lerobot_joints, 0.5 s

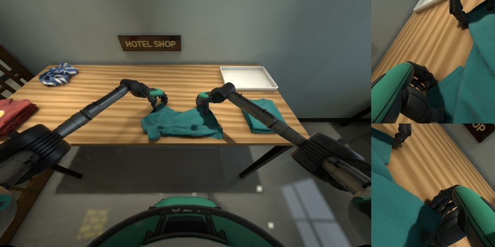R joints 51 30 -56 81 41 -53 18, 598 -91 818, 3 2 -100, 90 43 3, 48, tips 15 16 125, 21 78 125, 4 79 126, -13 79 122, -28 80 110. L joints 56 33 -57 70 68 -48 -17, 620 143 818, 3 -3 -100, -76 65 -4, 48, tips 15 -15 124, 21 -78 125, 4 -79 125, -13 -79 122, -28 -81 109. Torso joints 277. Base. Head 0 48. Camera 117 0 1323, 60 0 -80, 0 -100 0
{"right_j1.pos": 50.7, "right_j2.pos": 29.8, "right_j3.pos": -56.4, "right_j4.pos": 81.3, "right_j5.pos": 41.1, "right_j6.pos": -53.1, "right_j7.pos": 18.0, "right_grip.pos": 50, "right_thumb_x.pos": 14.6, "right_thumb_y.pos": 15.8, "right_thumb_z.pos": 124.6, "right_index_x.pos": 21.1, "right_index_y.pos": 78.2, "right_index_z.pos": 125.4, "right_middle_x.pos": 3.7, "right_middle_y.pos": 78.7, "right_middle_z.pos": 125.6, "right_ring_x.pos": -12.8, "right_ring_y.pos": 78.9, "right_ring_z.pos": 121.7, "right_little_x.pos": -27.8, "right_little_y.pos": 80.3, "right_little_z.pos": 109.6, "left_j1.pos": 55.9, "left_j2.pos": 33.1, "left_j3.pos": -57.3, "left_j4.pos": 69.7, "left_j5.pos": 67.9, "left_j6.pos": -48.2, "left_j7.pos": -17.2, "left_grip.pos": 50, "left_thumb_x.pos": 14.7, "left_thumb_y.pos": -15.3, "left_thumb_z.pos": 124.3, "left_index_x.pos": 21.1, "left_index_y.pos": -78.4, "left_index_z.pos": 125.2, "left_middle_x.pos": 4.1, "left_middle_y.pos": -78.6, "left_middle_z.pos": 125.1, "left_ring_x.pos": -12.8, "left_ring_y.pos": -79.1, "left_ring_z.pos": 121.8, "left_little_x.pos": -27.7, "left_little_y.pos": -81.2, "left_little_z.pos": 109.0, "t1.pos": 277.5, "forward.pos": 0.0, "left.pos": 0.0, "turn_left.pos": 0.0, "pan.pos": 0.0, "tilt.pos": 48.1}

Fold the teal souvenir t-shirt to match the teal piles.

{"right_j1.pos": 50.4, "right_j2.pos": 29.6, "right_j3.pos": -56.4, "right_j4.pos": 80.6, "right_j5.pos": 41.0, "right_j6.pos": -52.4, "right_j7.pos": 17.6, "right_grip.pos": 42, "right_thumb_x.pos": 15.5, "right_thumb_y.pos": 22.7, "right_thumb_z.pos": 123.5, "right_index_x.pos": 21.1, "right_index_y.pos": 76.2, "right_index_z.pos": 125.4, "right_middle_x.pos": 3.7, "right_middle_y.pos": 76.8, "right_middle_z.pos": 124.5, "right_ring_x.pos": -12.8, "right_ring_y.pos": 72.9, "right_ring_z.pos": 121.7, "right_little_x.pos": -27.8, "right_little_y.pos": 74.3, "right_little_z.pos": 109.6, "left_j1.pos": 55.5, "left_j2.pos": 32.7, "left_j3.pos": -57.4, "left_j4.pos": 68.9, "left_j5.pos": 67.5, "left_j6.pos": -47.5, "left_j7.pos": -17.0, "left_grip.pos": 40, "left_thumb_x.pos": 15.6, "left_thumb_y.pos": -25.1, "left_thumb_z.pos": 123.2, "left_index_x.pos": 21.1, "left_index_y.pos": -73.4, "left_index_z.pos": 125.2, "left_middle_x.pos": 4.1, "left_middle_y.pos": -76.5, "left_middle_z.pos": 125.1, "left_ring_x.pos": -12.8, "left_ring_y.pos": -73.1, "left_ring_z.pos": 121.8, "left_little_x.pos": -27.7, "left_little_y.pos": -75.2, "left_little_z.pos": 109.0, "t1.pos": 277.2, "forward.pos": -0.1, "left.pos": 0.0, "turn_left.pos": 0.0, "pan.pos": 0.0, "tilt.pos": 48.0}
